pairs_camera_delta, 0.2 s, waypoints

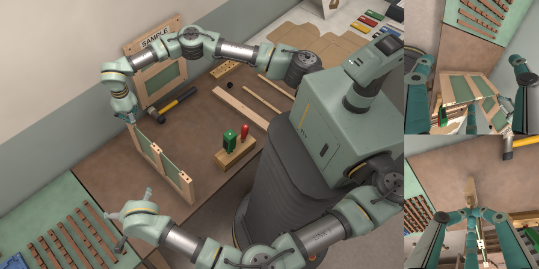R -276 -57 1178, 5 58 81, 100 -5 -2, 3, tips 0 -9 146, 8 4 146, -8 4 145. L -204 241 919, -28 19 94, -96 -4 -27, 142, tips 0 82 147, 72 -42 146, -72 -42 146. Base. Camera 1233, -3 -54 -84

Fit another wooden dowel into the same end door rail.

R: position x=+1 y=+3 z=+5 rotation rx=+0.5 ry=+0.1 rz=-0.1 grip=-3 thumb thumb_x=+0 thumb_y=+3 thumb_z=-2 index index_x=-5 index_y=-2 index_z=-2 middle middle_x=+4 middle_y=-2 middle_z=-2 | L: position x=+0 y=+0 z=+0 thumb thumb_x=+0 thumb_y=+0 thumb_z=+0 index index_x=+0 index_y=+0 index_z=+0 middle middle_x=+0 middle_y=+0 middle_z=+0 | base forward=+0 left=+0 turn_left=+0.0
